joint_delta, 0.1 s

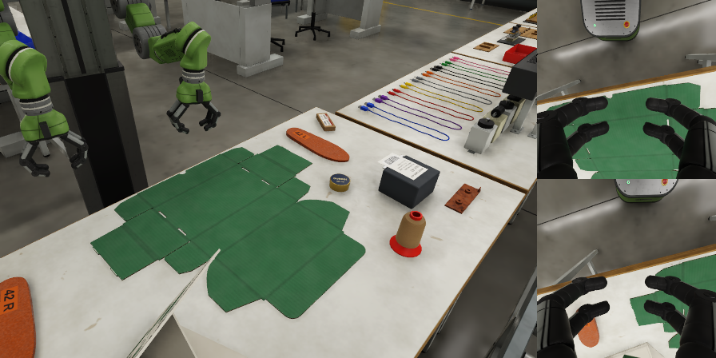R joints -6 -22 71 64 130 134 46, 495 -157 129, 14 1 -99, 0 100 1, 46, tips 18 -31 131, 18 31 131, -18 31 131, -18 -31 131. L joints 6 -31 75 67 61 -140 -40, 444 205 116, 4 -10 -99, 1 99 -10, 46, tips 18 31 131, 18 -31 130, -18 -31 130, -18 31 130. Torso joints 794. Base. Camera 1376 -125 663, -68 43 -60, 52 85 3

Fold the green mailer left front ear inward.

R499495503504498502499501t500500500i500500500m500500500r500500500 L501495502504501499500501t500500500i500500500m500500500r500500500 B519510560
